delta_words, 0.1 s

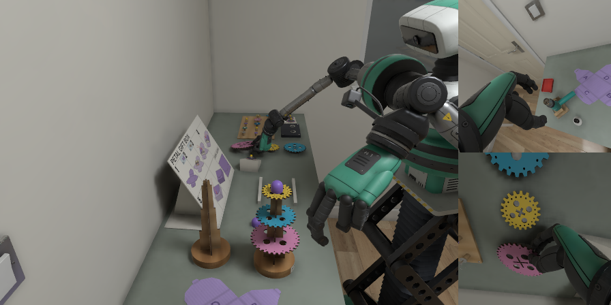R 100 707 1510, -68 40 61, 30 92 -27, 0, tips 16 41 123, 23 56 124, 6 55 123, -10 41 57, -22 41 52. L 161 344 427, -1 100 1, 88 0 48, 59, tips 15 -10 124, 24 -84 126, 6 -84 126, -10 -40 66, -21 -39 60. Base. Camera 751, -1 44 90, 100 3 0

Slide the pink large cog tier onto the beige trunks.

R up 8 near 1 tipaway 3 tipleft 4t501511496i499496498m499496498r499501499l500501499 L close 1t500500500i500500500m500500500r500500500l500500499 B500500500
